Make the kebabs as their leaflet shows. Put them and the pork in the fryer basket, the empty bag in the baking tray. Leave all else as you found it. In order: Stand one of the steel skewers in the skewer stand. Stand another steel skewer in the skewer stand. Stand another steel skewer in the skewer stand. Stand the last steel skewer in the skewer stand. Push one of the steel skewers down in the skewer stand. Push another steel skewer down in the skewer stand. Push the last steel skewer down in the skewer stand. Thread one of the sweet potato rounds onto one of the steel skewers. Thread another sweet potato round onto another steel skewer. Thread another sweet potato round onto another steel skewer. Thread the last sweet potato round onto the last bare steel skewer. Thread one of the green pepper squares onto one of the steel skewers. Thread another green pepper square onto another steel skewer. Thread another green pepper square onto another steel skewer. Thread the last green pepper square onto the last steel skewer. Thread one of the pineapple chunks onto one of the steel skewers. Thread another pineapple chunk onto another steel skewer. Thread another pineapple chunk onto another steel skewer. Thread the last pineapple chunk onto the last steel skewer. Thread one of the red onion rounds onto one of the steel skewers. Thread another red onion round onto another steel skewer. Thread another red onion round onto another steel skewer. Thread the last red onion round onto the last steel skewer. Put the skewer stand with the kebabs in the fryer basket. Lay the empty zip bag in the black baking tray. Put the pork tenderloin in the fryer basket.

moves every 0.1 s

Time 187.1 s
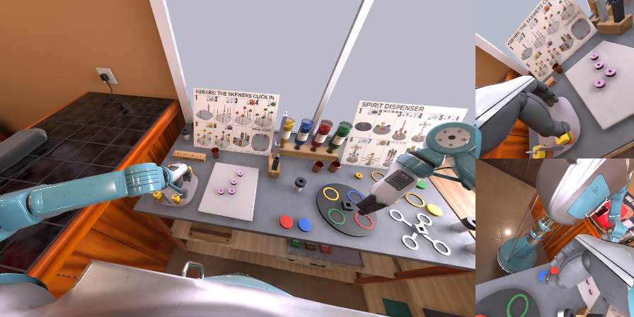C549 R591605296500600500411500454010t515529624i516565625m506544574e628568244 L456627327500600500490500401048t515485625i521422625m504422625e383571274 E509549

L545519512500502500500
L545521512500502500500
L545521512500502500500e540525520
L543520511500502500500
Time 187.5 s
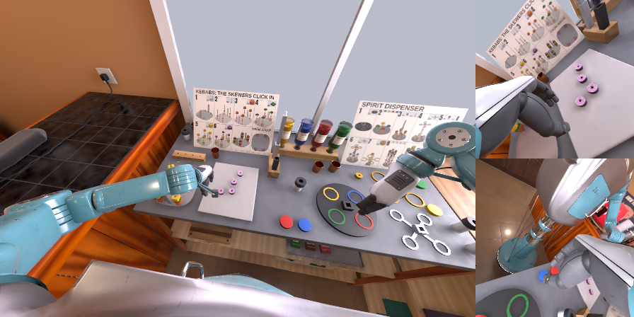C549 R591605296500600500411500454010t515529624i516565625m506544574e628568244 L475635332500600499487499401048t515485625i521422625m504422625e400584283 E509549

L536515510501502499500
L526511507
L514506503
hold
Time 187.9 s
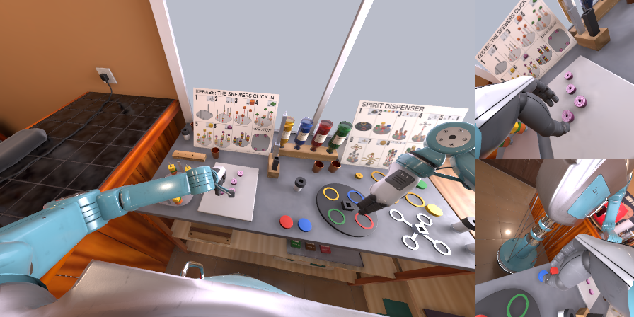C549 R591605296500600500411500454010t515529624i516565625m506544574e628568244 L484639335500600500485500401048t515485625i521422625m504422625e411589286 E509549

hold
hold
hold
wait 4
L500508500t500494500i500505500m500505500
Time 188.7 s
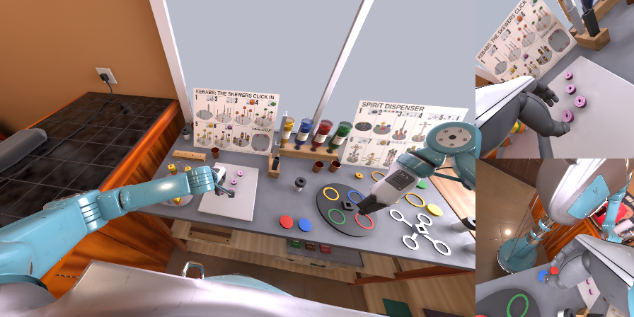C549 R591605296500600500411500454010t515529624i516565625m506544574e628568244 L484640335501600500485500401047t515485625i521422625m504422625e411589286 E509549

L500515501
L500519501t500494500i500505500
L500519500t500495500i500505500m500504500
L501515499500501500500t500496500i500505500m500504500
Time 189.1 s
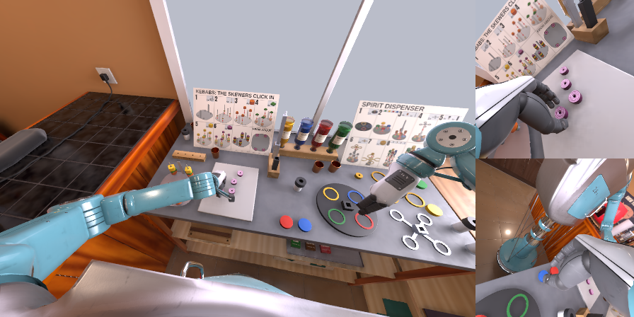C549 R591605296500600500411500454010t515529624i516565625m506544574e628568244 L484647335500600500485500401034t515477625i521429626m504428625e412592284 E509549

L501509500t500496500i500505500m500504500
L500504500t500495500i500505500m500504500
Lt500495500i500505500m500504500
Lt500494500i500506500m500504501
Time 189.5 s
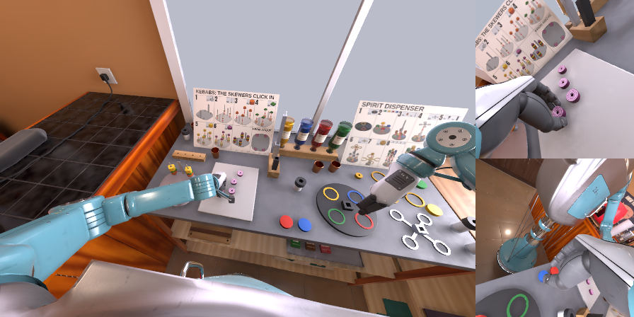C549 R591605296500600500411500454010t515529624i516565625m506544574e628568244 L485649335500600500485500401024t515474625i521435626m504433625e412592284 E509549

Lt500494500i500506500m500504501
Lt500494500i500506500m500505500
L499501500t500498499i500501499m500506499
L499493500t500493498i500503499m500502499
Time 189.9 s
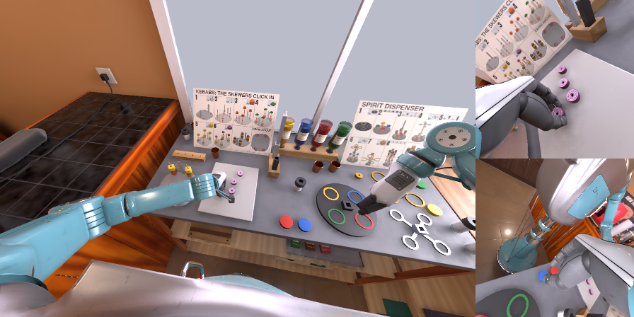C549 R591605296500600500411500454010t515529624i516565625m506544574e628568244 L484648335500600500485500401020t515473625i521439626m504436626e412592284 E509549

L498483501t500488497i500506498m500502499e496493506
L495476503t501483495i500509497m501503498e493489508
L491476504m501505498
L483479507i499509497m501507497
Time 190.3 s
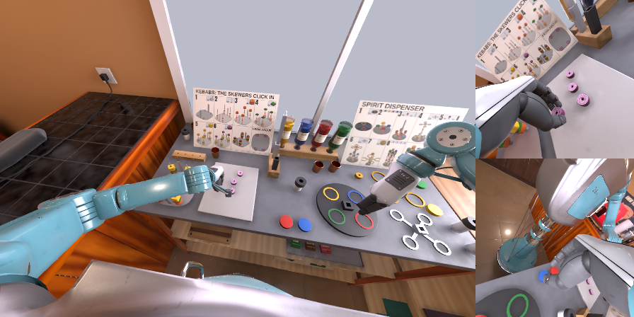C549 R591605296500600500411500454010t515529624i516565625m506544574e628568244 L482639336500600500484500401017t515470624i522439625m504435626e409588286 E509549

L476482511t501486496
L468482514t501488497i499508498m500506498
L462481517
L459480518
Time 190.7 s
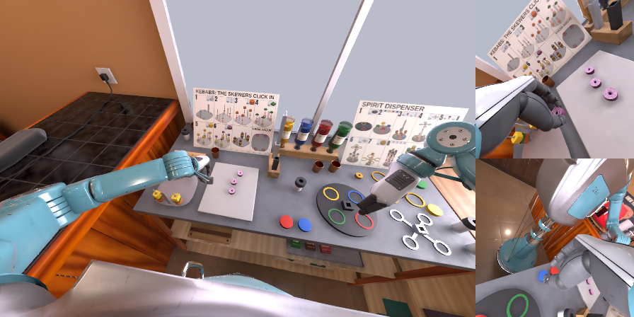C549 R591605296500600500411500454010t515529624i516565625m506544574e628568244 L467631342500600500485500401018t515470625i521440626m504435626e399581285 E509549

L459480518
L461482517
L462487517e480477494
L462493517
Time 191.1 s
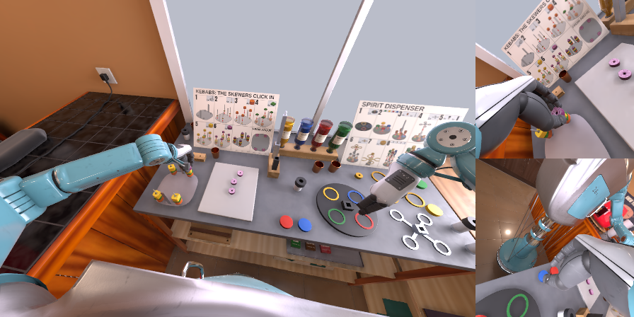C549 R591605296500600500411500454010t515529624i516565625m506544574e628568244 L451624350500600500485500401017t515470625i521440625m504435626e389571282 E509549

L460497517
L457500518
L457502519t502486496
L464502516i499508497m500507498
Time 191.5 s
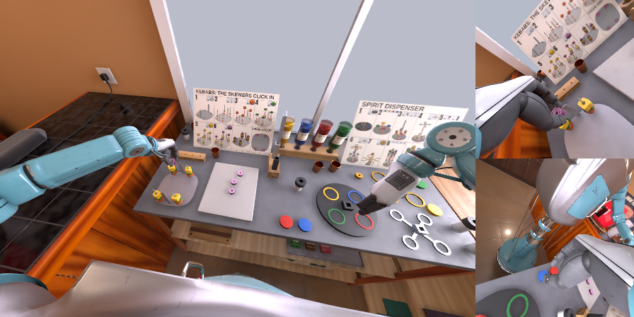C549 R591605296500600500411500454010t515529624i516565625m506544574e628568244 L433625357500600500485500401018t515470625i521440626m504435626e383565278 E509549

L474501512
L486500506m501506498
Lt501489497i500506498m501504498
L500500500
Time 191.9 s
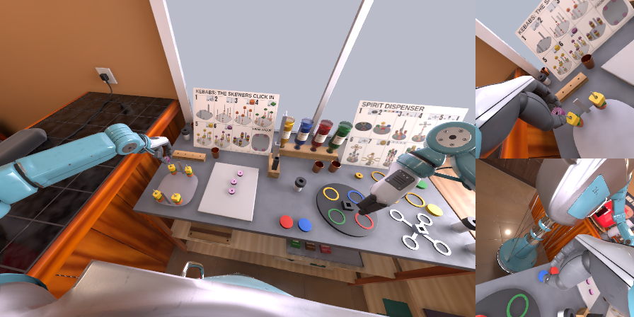C549 R591605296500600500411500454010t515529624i516565625m506544574e628568244 L428625360500600500485500401018t516471625i521440625m504435626e382564277 E509549

hold
hold
hold
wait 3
L501505500
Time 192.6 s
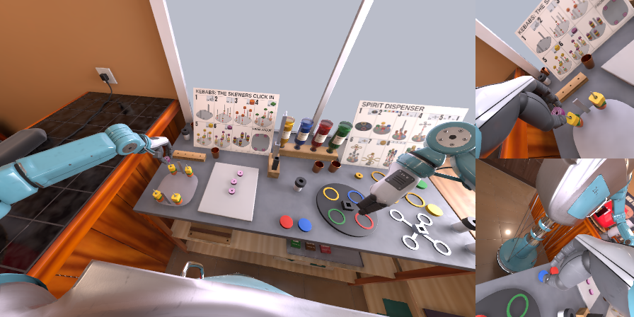C549 R591605296500600500411500454010t515529624i516565625m506544574e628568244 L428625360500600500485500401018t516471625i522440625m504435625e382564277 E509549

L503510500
L502514500
L501515500
L500517500
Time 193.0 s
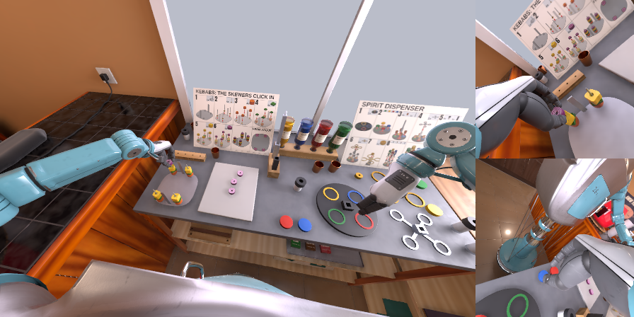C549 R591605296500600500411500454010t515529624i516565625m506544574e628568244 L429631360500600500485500401018t516471625i522440625m504435625e383566278 E509549

L500517500
L500511500
hold
L500500500
L500500500
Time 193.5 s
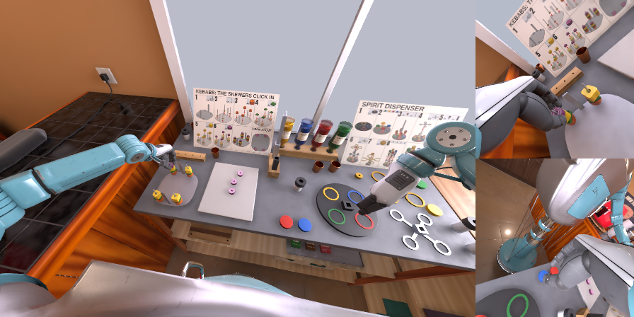C549 R591605296500600500411500454010t515529624i516565625m506544574e628568244 L429635360500600500485500401018t516471625i522440625m504435625e384568278 E509549

Lt500492498i499505498m500504499
L500501500t500497500i500502500m500501500
L500502500t500501500i500499500m500499500
Lt500501500i500499500m500499500
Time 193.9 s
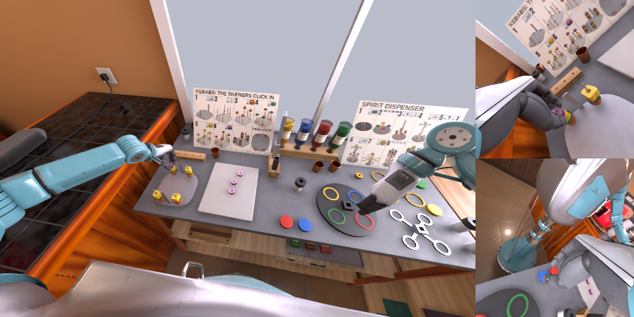C549 R591605296500600500411500454010t515529624i516565625m506544574e628568244 L429635360500600500485500401020t515472625i522439626m504435626e384568278 E509549

L500499500t500501500i500498500m500498500
L500489500t500502500i500497500m500497500
L500477500t500505500i500492500m500494500
L501474500t500510500i500487500m500490500
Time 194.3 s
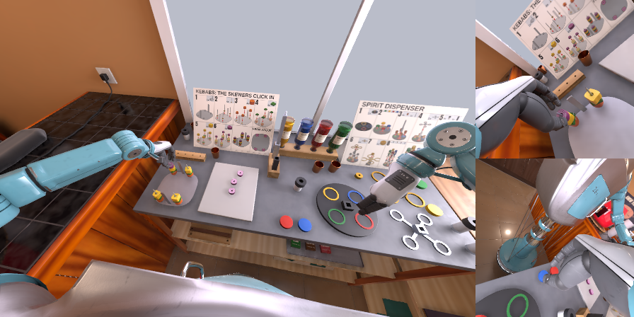C549 R591605296500600500411500454010t515529624i516565625m506544574e628568244 L429629360500600500485500401029t515476625i522433626m504430626e383567277 E509549

L504478500t500511500i500487500m500489500
L511486500500499500500m500494500
L520493500i499496500e507501510
L533497500500499500500
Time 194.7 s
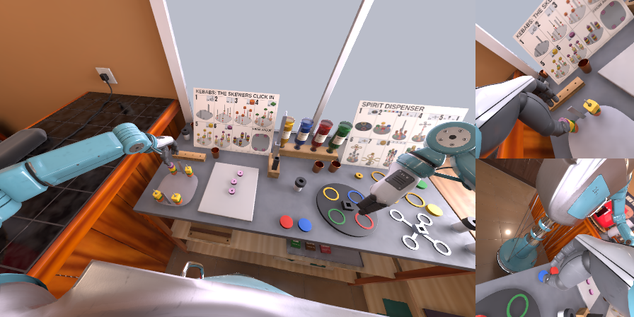C549 R591605296500600500411500454010t515529624i516565625m506544574e628568244 L435624360500600500486500401048t515485625i521422626m504422626e384565279 E509549

L544500500500498500500
L550502499
L553503499500498500500
L553507499500498501500
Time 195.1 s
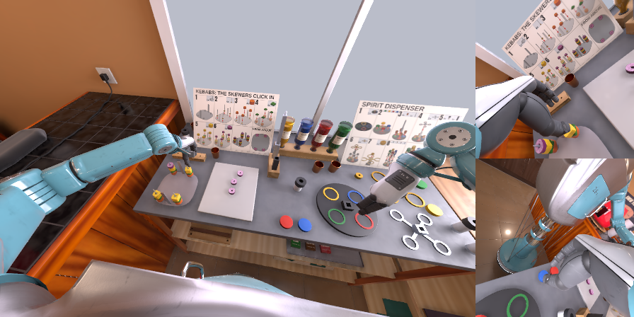C549 R591605296500600500411500454010t515529624i516565625m506544574e628568244 L456625359500600500489500401048t515485625i521422626m504422626e394573287 E509549

L552512499500498501500
L552515499500498500500
L551516499e541515515
L551516499500498500500e543513513
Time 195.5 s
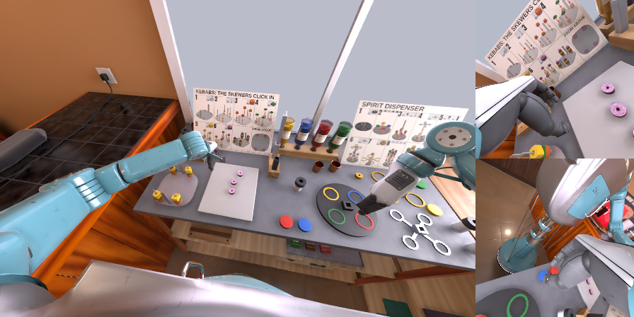C549 R591605296500600500411500454010t515529624i516565625m506544574e628568244 L478631359500600500491500400048t515485625i521422626m504422626e411581295 E509549

L551516499e545513511
L552516499500498500500e547512508
L549515499501498500500e546509506
L541512499e539505503
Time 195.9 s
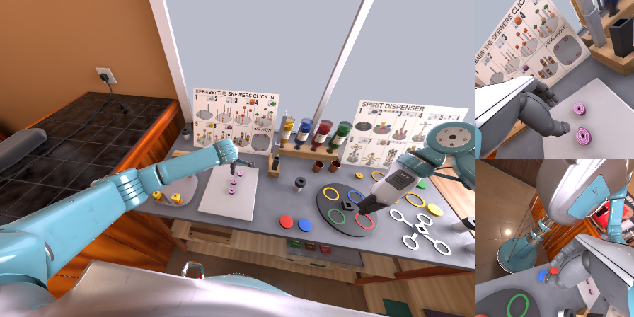C549 R591605296500600500411500454010t515529624i516565625m506544574e628568244 L499637359499600500494500400048t515485625i521422626m504422626e431585298 E509549

L530510499500499500500
L516505500
hold
hold
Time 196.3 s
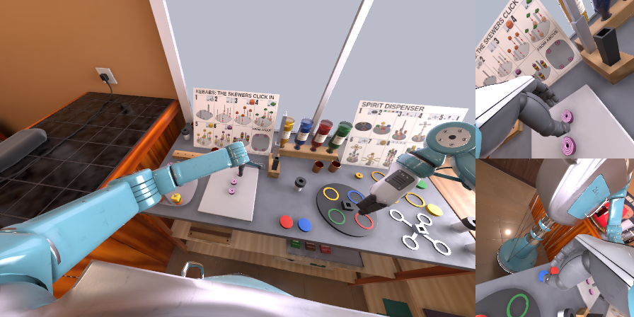C549 R591605296500600500411500454010t515529624i516565625m506544574e628568244 L505639359499600499495499400048t515485625i521422626m504422626e440586299 E509549

hold
hold
hold
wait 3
L500507500t500493500i500506500m500506500
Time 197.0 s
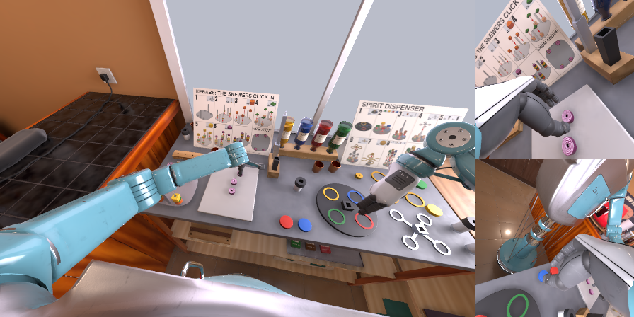C549 R591605296500600500411500454010t515529624i516565625m506544574e628568244 L505640359500600500495500400048t515485625i521422626m504422626e440586299 E509549

L500514500
L500519499t500493500i500506500m500506500
L500519500t500494499i500506499m500506499
L500515500t500494500i500506500m500506500
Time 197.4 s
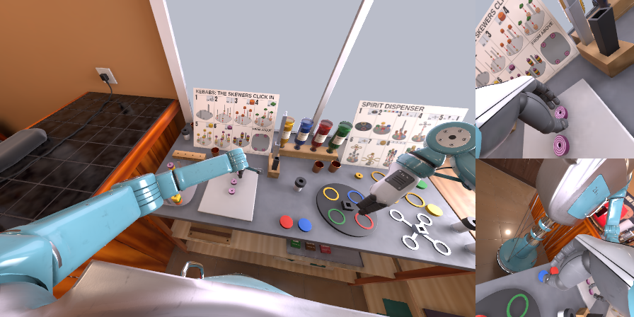C549 R591605296500600500411500454010t515529624i516565625m506544574e628568244 L505647359499600499495499400031t515477625i521430625m504430625e441588297 E509549

L500509500t500495500i500506500m500506500
L500505500t500496500i500504500m500505500
Lt500494500i500506500m500506500
Lt500498500i500501500m500506500
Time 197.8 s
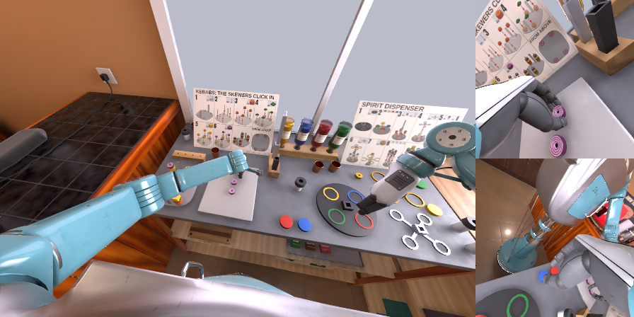C549 R591605296500600500411500454010t515529624i516565625m506544574e628568244 L505649359500600500495500400023t515474625i521435626m504436626e442589297 E509549

Lt500496499i500502499m500501499
Lt501491497i500504498m501501498
L500500499t501485496i500507498m501502498
L499491499t502484496i500508498m500504499
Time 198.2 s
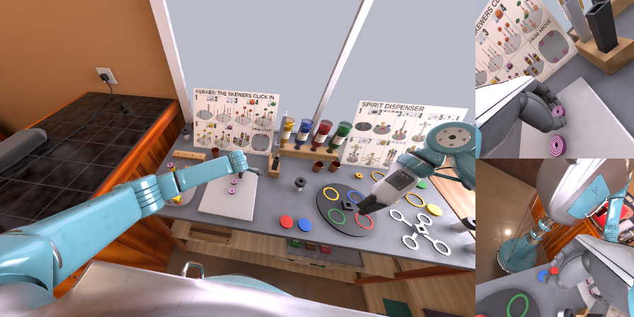C549 R591605296500600500411500454010t515529624i516565625m506544574e628568244 L505648358499600499495499400021t515472624i521435625m504436625e442589297 E509549

L498480499t501486497
L493476498t501489497i499508498m500505498
L486478495t501492498i499506498e479494503
L476483491t501491497i499507498e470496500
